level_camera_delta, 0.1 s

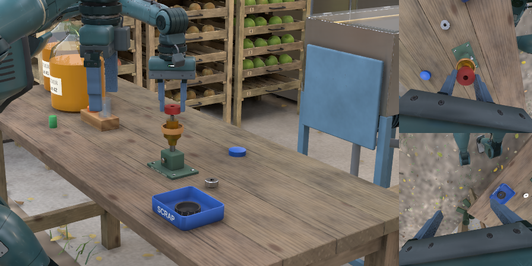R -158 295 1089, 1 100 0, 9 0 100, 110. L -61 455 1571, 0 100 -1, -100 0 2, 39. Base. Camera 622, 0 32 95, 100 -1 0

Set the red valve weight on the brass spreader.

R500500500 L498507500500500500490 B500500500
